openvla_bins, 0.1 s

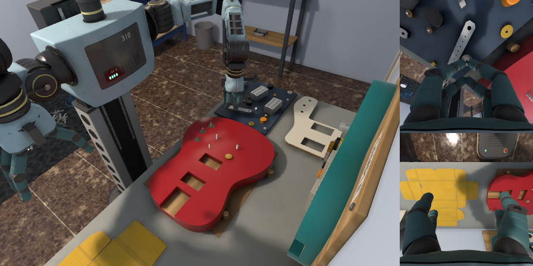R -278 61 482, 7 70 71, 60 -60 53, 112, tips 19 -66 131, 19 66 131, -19 66 131, -19 -66 131. L 122 -111 986, -1 71 70, 8 70 -71, 3, tips 19 10 130, 19 -9 130, -19 -7 131, -19 4 131. Base. Camera 684, -7 -71 -71

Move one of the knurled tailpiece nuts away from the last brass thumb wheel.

128 128 128 128 128 128 255 128 128 128 128 128 128 128 128 128 128 128 128 119 129 133 128 128 128 1 128 128 128 128 128 128 128 128 128 128 128 128 128 128 128
